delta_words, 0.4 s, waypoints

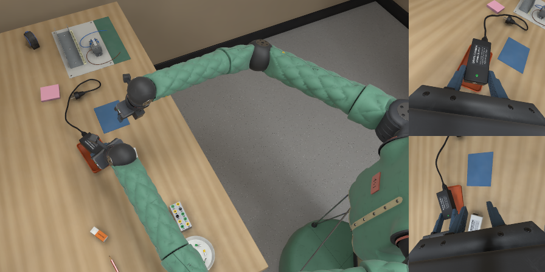R -248 1040 759, -38 90 21, 73 15 67, 44. L -345 1125 662, -55 67 50, 67 0 74, 49. Camera 1205, 2 84 55, 100 -3 0

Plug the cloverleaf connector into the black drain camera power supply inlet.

R right 17 up 11 away 14 tipnear 2 ccw 4 tipleft 15 L left 4 down 2 away 1 tipaway 0 close 10
